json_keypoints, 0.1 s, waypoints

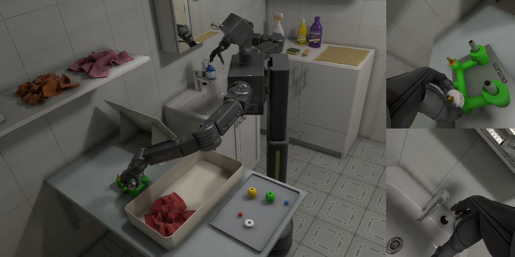R 273 -536 206, 0 0 -100, 90 -43 0, 81, tips 13 -10 103, 18 89 104, 3 90 105, -11 90 102, -24 88 86. L 539 505 64, -2 1 -100, -99 11 2, 30, tips 13 -18 104, 20 -60 105, 5 -61 105, -8 -34 49, -18 -33 44. Base. Camera -36 1464 1038, 22 -80 -55, -98 -18 -11
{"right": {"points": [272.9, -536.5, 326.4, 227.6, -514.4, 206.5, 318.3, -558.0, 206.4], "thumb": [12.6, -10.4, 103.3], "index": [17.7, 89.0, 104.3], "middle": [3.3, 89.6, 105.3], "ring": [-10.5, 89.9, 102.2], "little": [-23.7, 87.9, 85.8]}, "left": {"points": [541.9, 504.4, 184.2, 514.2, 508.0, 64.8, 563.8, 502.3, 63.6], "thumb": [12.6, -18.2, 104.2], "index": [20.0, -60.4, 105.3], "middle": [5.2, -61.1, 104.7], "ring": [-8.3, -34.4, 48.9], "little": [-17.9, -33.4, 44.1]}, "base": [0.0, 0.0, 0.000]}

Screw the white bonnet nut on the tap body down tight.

{"right": {"points": [273.5, -536.8, 326.3, 228.2, -514.8, 206.3, 318.9, -558.4, 206.3], "thumb": [12.5, -10.3, 103.3]}, "left": {"points": [540.5, 506.2, 184.1, 527.9, 518.7, 64.1, 552.2, 493.1, 64.1], "thumb": [14.4, -37.1, 99.6], "index": [19.2, -48.9, 102.3], "middle": [4.5, -50.2, 101.7], "ring": [-8.3, -35.1, 47.6], "little": [-17.9, -34.2, 43.6]}, "base": [0.0, 0.2, 0.000]}
